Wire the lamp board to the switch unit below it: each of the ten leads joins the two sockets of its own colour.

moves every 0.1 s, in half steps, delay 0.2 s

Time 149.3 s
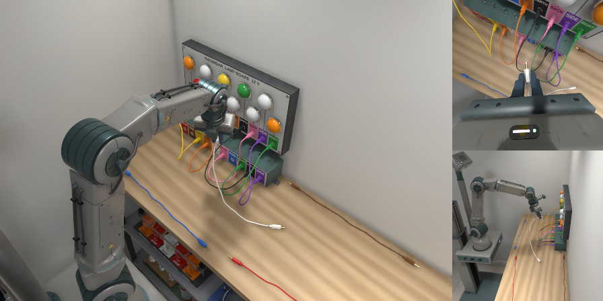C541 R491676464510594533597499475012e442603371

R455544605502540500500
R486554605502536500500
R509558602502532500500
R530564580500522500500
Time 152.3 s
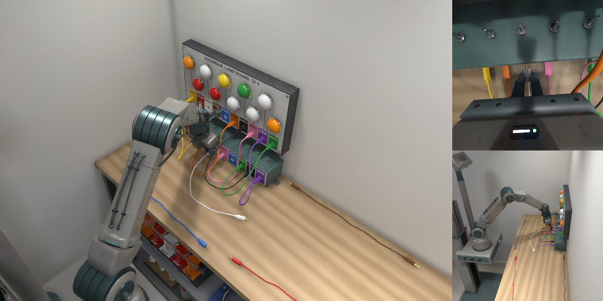C541 R486727504523594524574499433012e459627415

R516496513507500495500
R519496516
R521494519508500493500
R526494520509502494500
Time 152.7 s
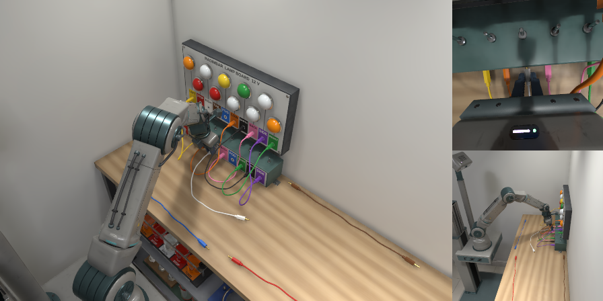C541 R487727505524594525574498433012e459628416

hold
R518494512507500495500
R514494509505500497500
R513494507503500496500
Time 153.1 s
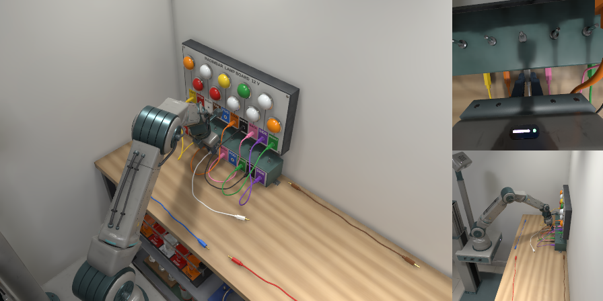C541 R487727505525593526574499433012e459628416

R509496504
R508496502500500498500
R504496501500500500500
R500496498498500500500
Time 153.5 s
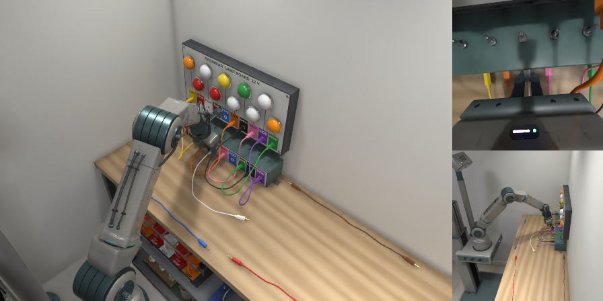C541 R487727505525593526574499433012e459628416

R498498498498500500500
hold
hold
R498498498500500502515
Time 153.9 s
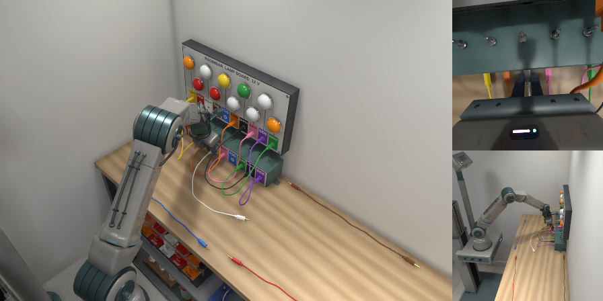C541 R487727505524594525574499433012e459628416

hold
hold
hold
R495486493
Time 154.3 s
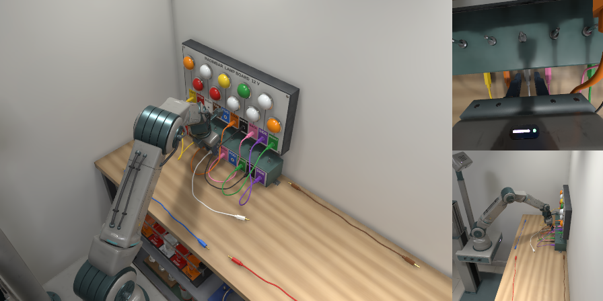C541 R487727505524594525574499433027e459628416

R487458483
R481422472498500500500
R481396465496500501500
R488384461495506505500
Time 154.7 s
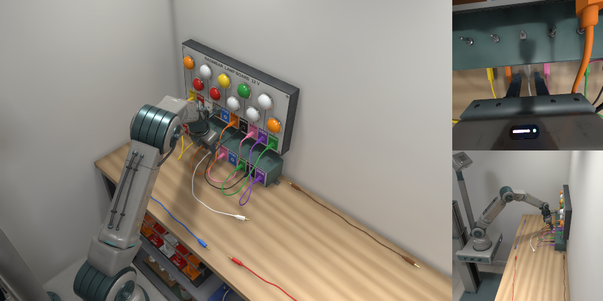C541 R485722503523594525574499433027e458625413

R498384453492516509500
R513406439492526509500
R529440422492532509500
R545480405495540505500
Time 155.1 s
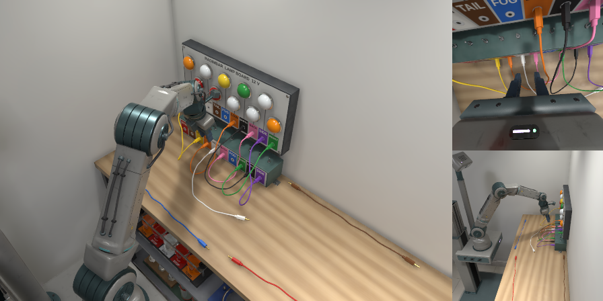C541 R483699494522596520570499428027e454616402

R556510389500550500500
R559530384504556493500
R559536386505558485500
R555540393505558478500
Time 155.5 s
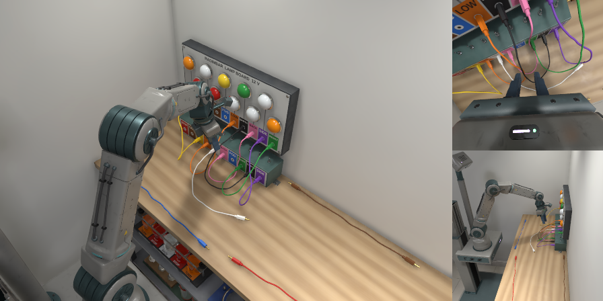C541 R492696475524596512545500411027e451610391

R552540397503556474500
R552546397502554470500
R552554397498554469500e499500504
R546566406498548473500
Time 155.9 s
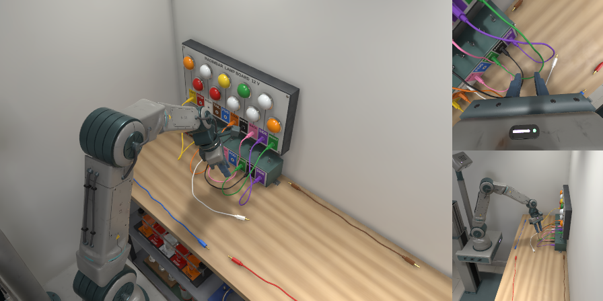C541 R502703455539592504512499401027e445606384

R539578422496540479500
R526578446497528487500
R514572472499518494500
R507550487500508498495
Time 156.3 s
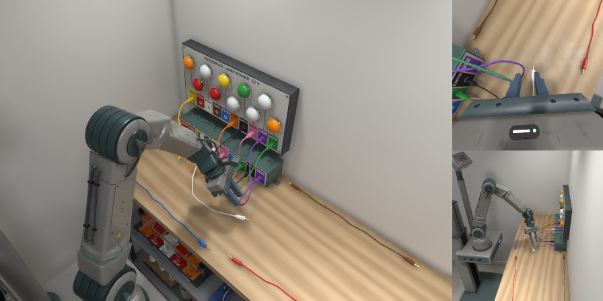C541 R512718435555582486476499403027e446608387

R501524496
hold
hold
R500500500
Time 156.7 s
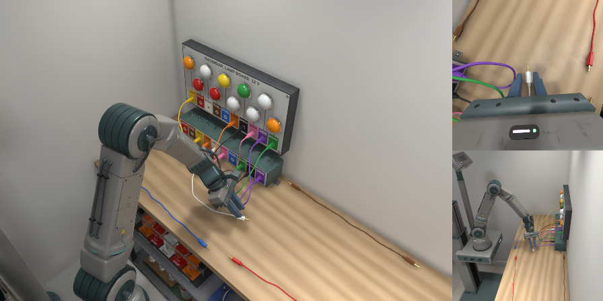C541 R513726432555581483471499404022e450611395

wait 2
R500508498
R500518498
R500526498
R500528500
R500522500
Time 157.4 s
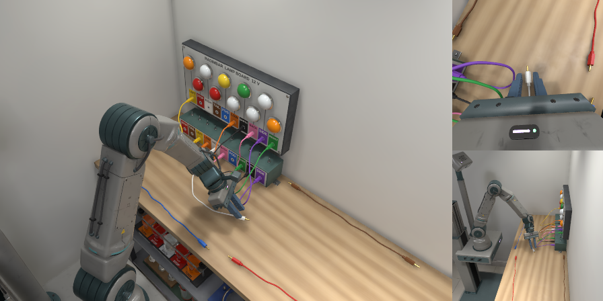C541 R513728432555582483471499404022e450612396

R500514500
hold
hold
hold
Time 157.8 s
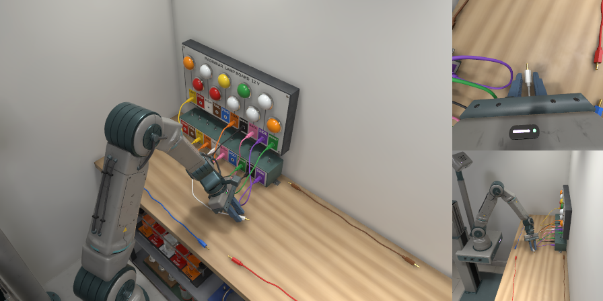C541 R513732432555582483471499404022e451614399

R500500500500500500478
hold
hold
hold
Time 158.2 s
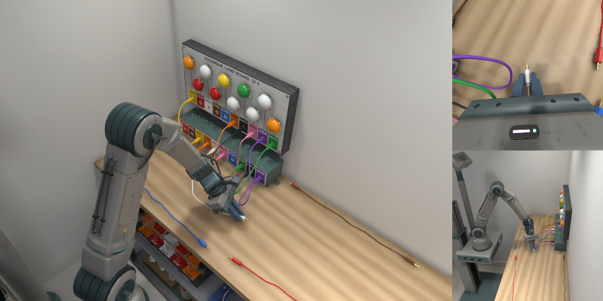C541 R513733432555582483471499404013e451614399

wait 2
R500468502
R496436507
R489402522
R482390539
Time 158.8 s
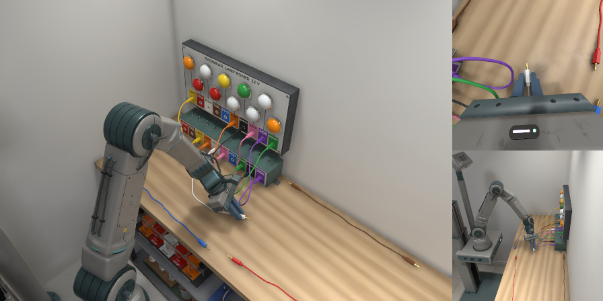C541 R513731432555581483471499404012e451613398

R473388560500498500500
R465396577500494500500
R458412591500482500500
R454426603498468500500
